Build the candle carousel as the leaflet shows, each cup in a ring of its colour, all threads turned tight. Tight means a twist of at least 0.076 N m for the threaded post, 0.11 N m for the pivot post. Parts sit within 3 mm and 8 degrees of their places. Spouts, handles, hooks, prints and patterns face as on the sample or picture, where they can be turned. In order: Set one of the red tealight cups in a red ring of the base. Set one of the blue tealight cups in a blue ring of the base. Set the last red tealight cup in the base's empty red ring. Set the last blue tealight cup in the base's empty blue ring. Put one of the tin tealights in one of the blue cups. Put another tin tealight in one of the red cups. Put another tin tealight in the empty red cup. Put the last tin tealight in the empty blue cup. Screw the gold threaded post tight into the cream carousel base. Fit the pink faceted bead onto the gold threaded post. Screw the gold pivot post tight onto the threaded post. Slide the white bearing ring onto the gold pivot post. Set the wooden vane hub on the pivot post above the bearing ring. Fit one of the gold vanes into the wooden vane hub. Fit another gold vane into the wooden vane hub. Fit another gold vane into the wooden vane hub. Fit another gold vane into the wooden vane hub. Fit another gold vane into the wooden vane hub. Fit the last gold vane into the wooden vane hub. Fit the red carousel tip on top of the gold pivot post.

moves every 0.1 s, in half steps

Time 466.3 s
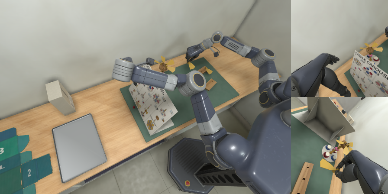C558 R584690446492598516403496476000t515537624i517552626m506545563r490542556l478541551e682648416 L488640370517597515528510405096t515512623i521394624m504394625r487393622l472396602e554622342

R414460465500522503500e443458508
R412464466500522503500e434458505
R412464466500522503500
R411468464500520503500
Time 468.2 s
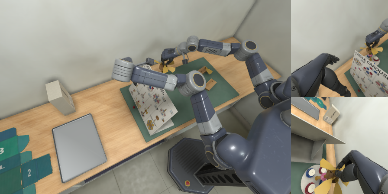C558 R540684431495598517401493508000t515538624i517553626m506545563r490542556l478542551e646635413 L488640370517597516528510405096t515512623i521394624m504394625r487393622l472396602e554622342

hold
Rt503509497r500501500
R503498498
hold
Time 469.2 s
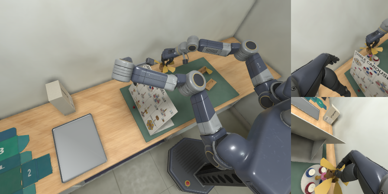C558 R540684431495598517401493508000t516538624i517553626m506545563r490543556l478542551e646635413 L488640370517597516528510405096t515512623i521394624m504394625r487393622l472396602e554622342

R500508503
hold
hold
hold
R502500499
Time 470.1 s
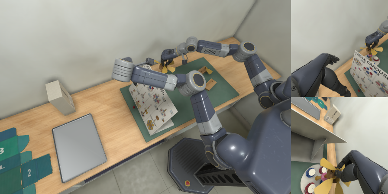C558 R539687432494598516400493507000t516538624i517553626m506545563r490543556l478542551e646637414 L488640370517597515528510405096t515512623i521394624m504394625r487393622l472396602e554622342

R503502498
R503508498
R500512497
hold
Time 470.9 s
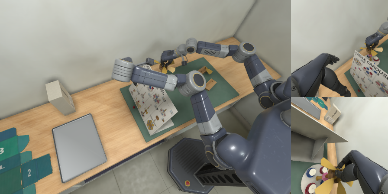C558 R539689432494598516400493507000t516538624i517552625m506545563r490543556l478542551e646638414 L488640370517597516528510405096t515512623i521394624m504394625r487393622l472396602e554622342

R502502499
hold
R502504499
R502506499
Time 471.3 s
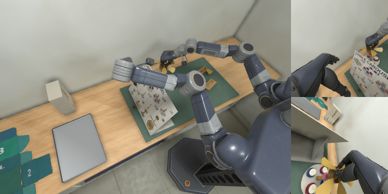C558 R539689432494598516400493507000t516538624i516552625m506545563r490543556l478542551e646639414 L488640370517597516528510405096t515512623i521394624m504394625r487393622l472396602e554622342

hold
hold
R502498499t502513495i503486494
R500494497t501505499i501495499
Rt500499500i500501500
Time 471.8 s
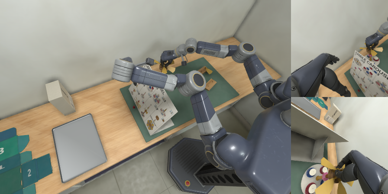C558 R539689432494599516400493507000t516538624i517554626m506545563r490543556l478542551e646639414 L488640370517597515528510405096t515512623i521394624m504394625r487393622l472396602e554622342

Rt500498500i499502500
Rt500497500i499503499
R503496498t500496500i499504500
R503490498t500493500i499508500m500498503r500498503l501498503
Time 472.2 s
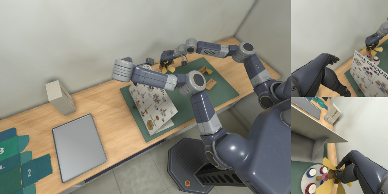C558 R539688431494598516400493507002t515534624i516557626m506545563r490543556l478542551e646639414 L488640370517597515528510405096t515512623i521394624m504394625r487393622l472396602e554622342

R502484499t500496500i499507500m500499503r500499503l500499503
R502480499m500499507r500498506l500499504
R503480498m500500504r500499503l500499502
R510486497l501498504
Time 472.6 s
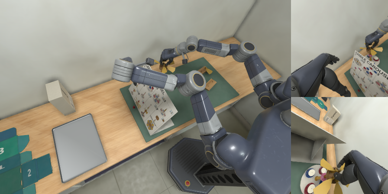C558 R539685431494598516400493507007t515531624i515563625m506543569r490541562l478540555e646637413 L488640370517597516528510405096t515512623i521394624m504394625r487393622l472396602e554622342

R519492496m500500502r500500502e514490502
R522496496l501499504
R521500494m500500502r500500502l501500502
R515500496m500500502r500500502
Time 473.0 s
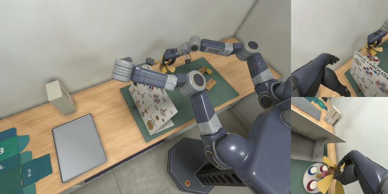C558 R544684431494598516400493507007t515531624i515563625m506543571r490541564l479539559e650635414 L488640370517597515528510405096t515512623i521394624m504394625r487393622l472396602e554622342

Rm500500502r500500502
Rm500500502
Rm500500502
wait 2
R501500502
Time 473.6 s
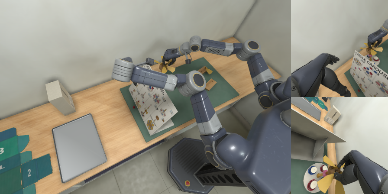C558 R544684431494598516400493507007t515531624i515563625m506543574r490541565l479539559e651635414 L488640370517597515528510405096t515512623i521394624m504394625r487393622l472396602e554622342

R501502504
R501506502
R503508500
R503508500
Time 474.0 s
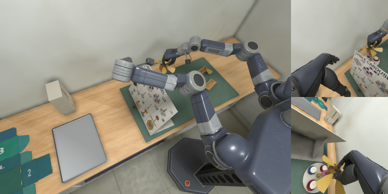C558 R544685432494598516401492507007t515531624i515563625m506543574r490541565l479539559e650636414 L488640370517597516528510405096t515512623i521394624m504394625r487393622l472396602e554622342

R503510500
R502512499
R502514499
R503516498
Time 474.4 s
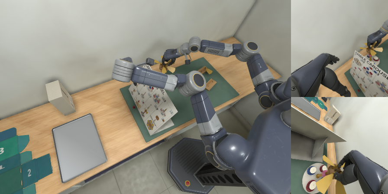C558 R543686432493598517401492507008t515531624i515564625m506543574r490541565l479539559e650637415 L488640370517597516528510405096t515512623i521394624m504394625r487393622l472396602e554622342

R504518499
hold
hold
hold
hold
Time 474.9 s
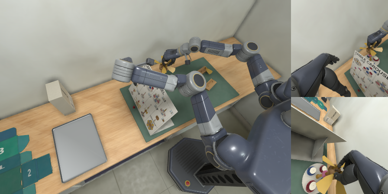C558 R543686432492598517401491507007t515531624i515563625m506543574r490541565l479539559e650637415 L488640370517597516528510405096t515512623i521394624m504394625r487393622l472396602e553622342

hold
R509516498
R510514497
hold
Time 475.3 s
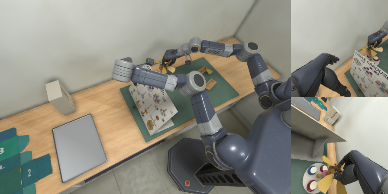C558 R544686431492598517401491507008t515531624i515564625m506543574r490541565l479539559e651637415 L488640370517597516528510405096t515512623i521394624m504394625r487393622l472396602e553622342

R509512498
R509510498
R509510498
Ri500498500
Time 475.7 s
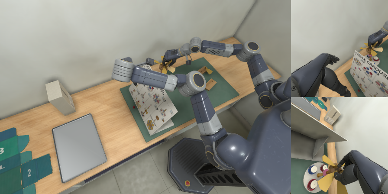C558 R544687431493598516401492507008t515531624i515564625m506543574r490541565l479539559e652637415 L488640370517597516528510405096t515512623i521394624m504394625r487393622l472396602e554622342

hold
hold
hold
hold
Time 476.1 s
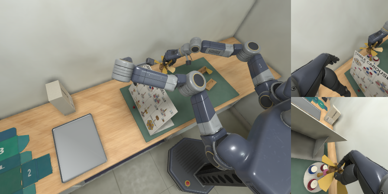C558 R545687431493598516401492507007t515531624i515562625m506543574r490541565l479539559e652637415 L488640370517597516528510405096t515512623i521394624m504394625r487393622l472396602e554622342

hold
R503512498
R503516498i500501500
R503518498
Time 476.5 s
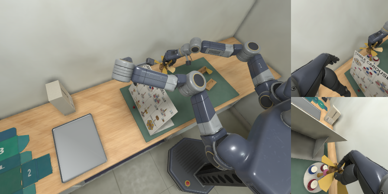C558 R545687431493598517401491507007t515531624i515562625m506543574r490541565l479539559e652637415 L488640370517597516528510405096t515512623i521394624m504394625r487393622l472396602e554622342

R502522499
R503524500
R504522499i500502501
R504518499
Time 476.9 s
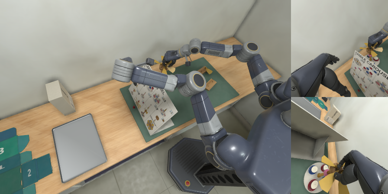C558 R544688431492598517401491507007t515530624i515562625m506543574r490541565l479539559e652638415 L488640370517597516528510405096t515512623i521394624m504394625r487393622l472396602e553622342

hold
hold
Ri500502501
hold
R504520499i500503501
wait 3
R503522500i499504501
R503518500
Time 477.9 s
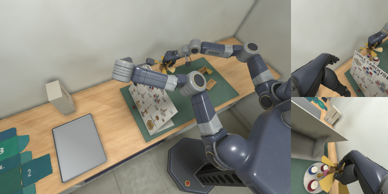C558 R544688431492598517401491507007t515530624i515562625m506543574r490541565l479539559e652639415 L488640370517597516528510405096t515512623i521394624m504394625r487393622l472396602e553622342

R506512501
R503508500e496496498
R503504500e496494498
R503502500
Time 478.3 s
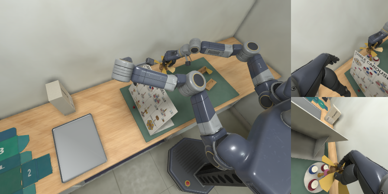C558 R544688431493598516401492507008t515530624i515564626m506543574r490541565l479539559e652638415 L488640370517597515528510405096t515512623i521394624m504394625r487393622l472396602e553622342

R504500499
R504498499
R502496499
R502496499i500501500
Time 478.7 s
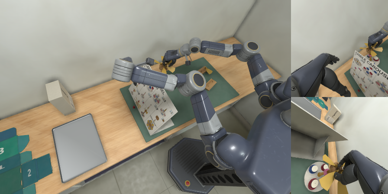C558 R545688431494598516400493507009t515530624i515566626m506543574r490541565l479539559e651637415 L488640370517597515528510405096t515512623i521394624m504394625r487393622l472396602e554622342

R504494499i500499500
R517488502501498502500i500498499
R532478509503496500500
R550478517503492500500
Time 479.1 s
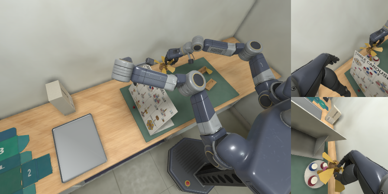C558 R549684433493598517400492504008t515531624i515563625m506543574r490541565l479539559e655636415 L488640370517597516528510405096t515512623i521394624m504394625r487393622l472396602e554622342

R569490526503488500500e560506507
R584506532504486499500
R591516534504484499500
R592524533504482499500e573540500
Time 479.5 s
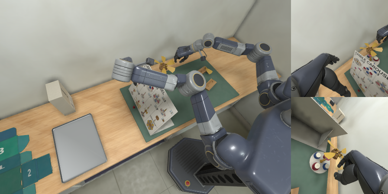C558 R568686441491598520401493493007t515531624i515563625m506543574r490541565l479539559e671640417 L488640370517597515528510405096t515512623i521394624m504394625r487393622l472396602e554622342

R591528534504480499500e571540494
R590530533506478498500e561542492
R587532532506478498500e558546487
R587534532507478500500e549546486
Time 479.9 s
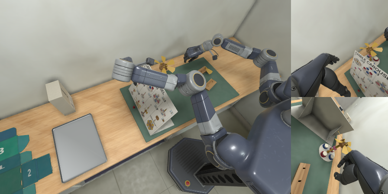C558 R587693448488597522403494476007t515531624i515563625m506543574r490541565l479539559e686649415 L488640370517597515528510405096t515512623i521394624m504394625r487393622l472396602e554621342

R588536534507478500500e544540485
R588536534506478498500e540536483
R587536532506476498500e532532483
R584538532507476500500e525534484
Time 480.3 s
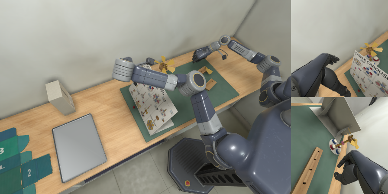C558 R606702456484596525409495460007t515531624i515563625m506543574r490541565l479539559e696658410 L488640370517597515528510405096t515512623i521394624m504394625r487393622l472396602e554622342

R584540532507478500500e519530486
R584542532506480498500e515526486
R584542532506482498500e510520490
R583544530504484499500e505516494
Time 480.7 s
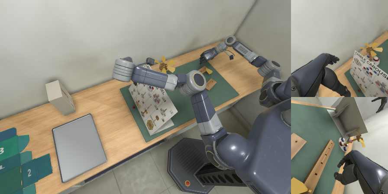C558 R625711464481594526416498447007t515531624i515563625m506543574r490541565l479539559e701664407 L489640370517597515528510405096t515512623i521394624m504394625r487393622l472396602e554622342

R577544530504484499500e499514496
R565542524504486499500e493512500
R550538517503490498500
R534530512
